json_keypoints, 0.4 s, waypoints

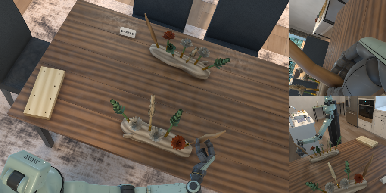R 833 -210 195, 41 91 8, 86 -36 -36, 24, tips 20 32 148, 31 75 150, 9 76 149, -14 52 67. Camera 146 -364 1746, 35 31 -89, 78 -62 9
{"arm": {"points": [784.3, -318.6, 185.7, 814.2, -201.7, 203.5, 852.4, -217.4, 187.5], "thumb": [19.7, 31.8, 148.3], "index": [30.7, 74.5, 149.6], "middle": [8.6, 76.0, 149.3], "ring": [-14.2, 52.0, 67.2]}}

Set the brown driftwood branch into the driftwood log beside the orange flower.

{"arm": {"points": [779.3, -315.9, 176.9, 814.4, -201.2, 192.1, 840.2, -211.5, 181.3], "thumb": [20.4, 42.9, 146.3], "index": [29.9, 69.6, 148.4], "middle": [8.3, 69.5, 146.7]}}
